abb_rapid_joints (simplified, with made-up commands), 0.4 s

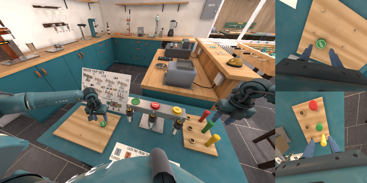R joints 111 63 -123 103 -84 74 -138, 442 -340 186, 0 0 -100, -10 -100 0, 46. L joints 72 66 -95 109 -104 72 53, 397 311 79, -1 0 -100, -12 99 0, 56. Torso joints 455. Base. Head 11 40. Camera 113 16 592, 75 15 -64, 19 -98 0
T_ROB_R: MoveAbsJ [110.5,63.2,-122.8,103.5,-83.9,74.1,-137.5], v10, fine, tool0;
T_ROB_R: g_MoveTo 45.5;
T_ROB_L: MoveAbsJ [72.1,65.7,-95.4,109.3,-104.1,72.3,52.9], v10, fine, tool0;
T_ROB_L: g_MoveTo 55.7;
Set_torso [455.0];
Set_base [0.0,0.0,0.0];
Set_head [11.1,40.1];

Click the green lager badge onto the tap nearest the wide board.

T_ROB_L: MoveAbsJ [70.8,65.0,-95.8,108.2,-105.1,70.9,53.0], v20, fine, tool0;
Set_base [-0.2,0.2,0.0];
